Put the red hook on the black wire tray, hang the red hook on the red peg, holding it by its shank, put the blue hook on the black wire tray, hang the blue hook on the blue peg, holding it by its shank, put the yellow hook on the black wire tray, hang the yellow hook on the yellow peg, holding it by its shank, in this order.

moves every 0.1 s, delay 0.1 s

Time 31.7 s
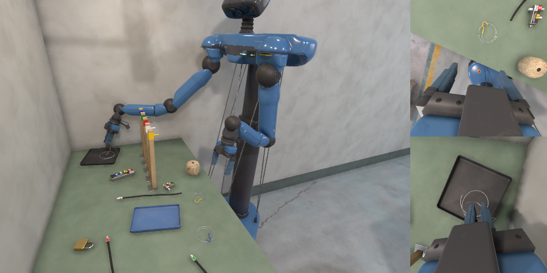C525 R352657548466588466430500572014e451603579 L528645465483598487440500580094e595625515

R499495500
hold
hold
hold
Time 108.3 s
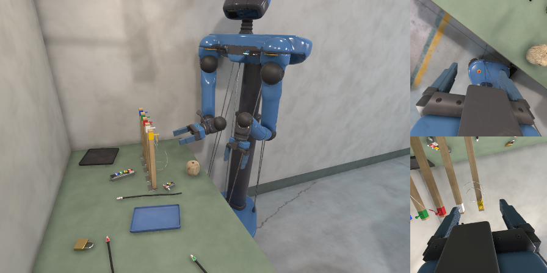C525 R473613479410521461540500408094e513625577 L546645477485598484427500568094e603625539

hold
hold
hold
hold
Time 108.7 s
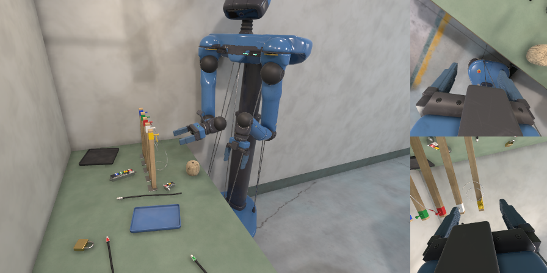C525 R473613479410521461540500408094e513625577 L546645477485598484427500568094e603625539

hold
hold
hold
hold
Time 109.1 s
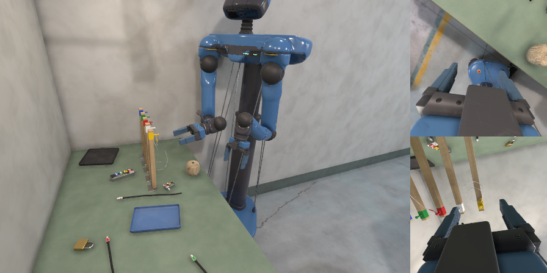C525 R473613479410521461540500408094e513625577 L546645477485598484427500568094e603625539

done
